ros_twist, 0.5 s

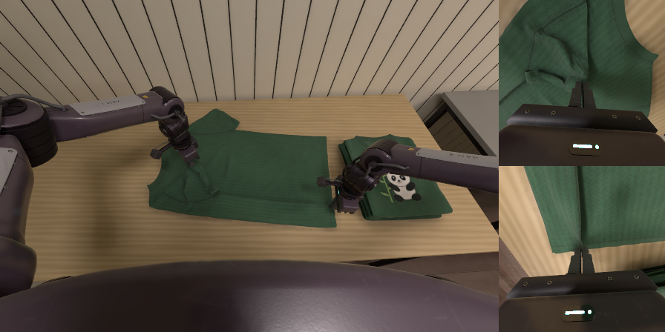R 392 -298 45, 0 0 -100, 99 -12 0, 3. L 546 217 76, 0 0 -100, 77 63 0, 2. Base. Head 0 58. Camera 126 -1 735, 53 0 -85, 0 -100 0

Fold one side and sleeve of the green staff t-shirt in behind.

right_twist: {linear: {x: 0.025, y: -0.004, z: -0.022}, angular: {x: 0.00, y: 0.00, z: 0.00}}
right_gripper: {position: 0.005}
left_twist: {linear: {x: 0.060, y: -0.007, z: -0.055}, angular: {x: 0.00, y: 0.00, z: 0.27}}
left_gripper: {position: 0.001}
cmd_vel: {linear: {x: 0.000, y: 0.000}, angular: {z: 0.000}}
head: {pan: 0.00, tilt: 0.00}
